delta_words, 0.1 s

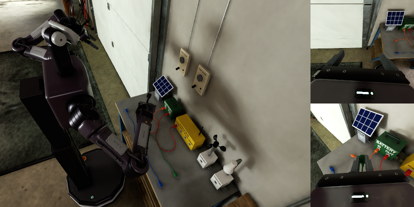R 28 903 839, 22 58 78, 96 0 -27, 15. L -393 676 1217, 58 77 24, 34 4 -94, 110. Base. Camera 1909, 5 73 69, 100 -7 0

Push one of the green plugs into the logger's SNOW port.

R right 30 down 6 near 43 cw 8 close 15 L right 0 tipaway 0 B500500500
